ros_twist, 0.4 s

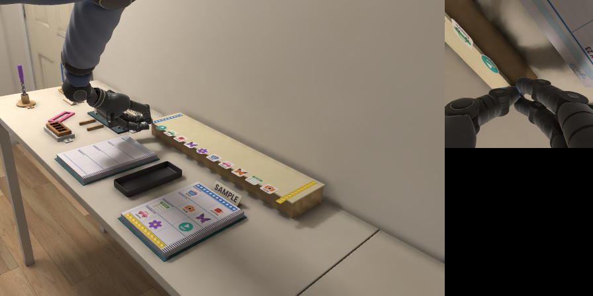R 858 84 10, 81 13 -57, -51 62 -59, 0, tips 0 -11 177, 15 6 178, -15 4 177. Camera 380 -1062 530, 51 74 -44, 84 -55 5

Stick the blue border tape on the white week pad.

twist: {linear: {x: 0.020, y: 0.005, z: 0.047}, angular: {x: -0.02, y: 0.17, z: 0.00}}
gripper: {position: 0.000}
thumb: {thumb_x: 0.000, thumb_y: 0.000, thumb_z: 0.000}
index: {index_x: 0.000, index_y: 0.000, index_z: 0.000}
middle: {middle_x: 0.000, middle_y: 0.000, middle_z: 0.000}
